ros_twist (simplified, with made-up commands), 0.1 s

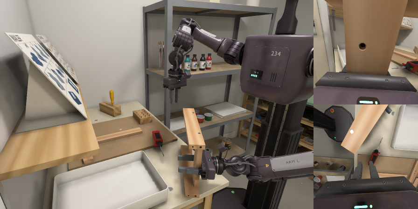R 447 -224 274, 0 0 -100, 99 17 0, 20. L 556 11 106, 86 -51 0, -51 -86 0, 59. Base. Camera 890 481 574, -41 -84 -36, -90 44 -1

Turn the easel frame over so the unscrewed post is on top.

right_twist: {linear: {x: 0.001, y: -0.232, z: 0.000}, angular: {x: -0.07, y: -0.04, z: -0.81}}
right_gripper: {position: 0.020}
left_twist: {linear: {x: -0.007, y: -0.007, z: 0.050}, angular: {x: -0.28, y: 0.22, z: 0.00}}
left_gripper: {position: 0.049}
cmd_vel: {linear: {x: 0.000, y: 0.000}, angular: {z: 0.00}}
